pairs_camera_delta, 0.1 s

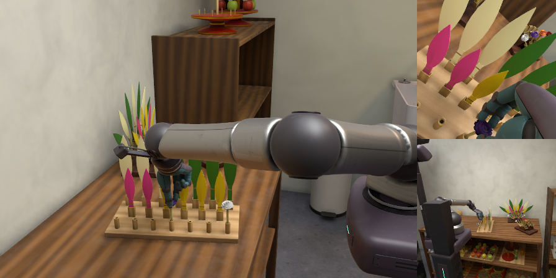R -99 156 1032, 1 93 36, 9 -36 93, 15, tips 12 38 125, 23 69 126, 4 68 125, -10 40 66, -21 39 60. Base. Camera 619, -1 -94 -35

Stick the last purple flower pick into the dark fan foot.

position x=+0 y=-15 z=-6 grip=-15 thumb thumb_x=+2 thumb_y=+19 thumb_z=-7 index index_x=-1 index_y=-9 index_z=-2 middle middle_x=+1 middle_y=-10 middle_z=-4 little little_x=+0 little_y=+0 little_z=+0
